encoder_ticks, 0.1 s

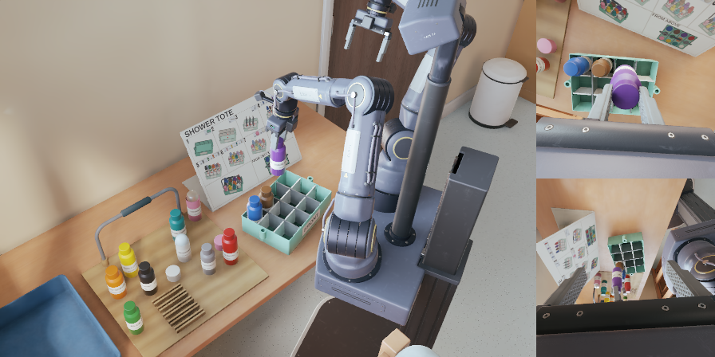R joints -27 -10 -59 81 -4 101 -112, 279 -443 470, 8 38 -92, -98 21 0, 110. L joints -79 56 -53 89 25 59 16, 415 -107 293, 15 -2 -99, -13 -99 0, 35. Torso joints 592. Base. Camera -168 1067 1412, 33 -63 -70, -89 -46 0
1742,1936,1374,2974,1998,3195,774,110,1153,2681,1449,3057,2333,2714,2235,35,592,0,0,2048

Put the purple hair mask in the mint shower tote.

1742,1937,1373,2974,1999,3195,774,110,1167,2705,1472,3080,2349,2665,2228,23,592,0,0,2048
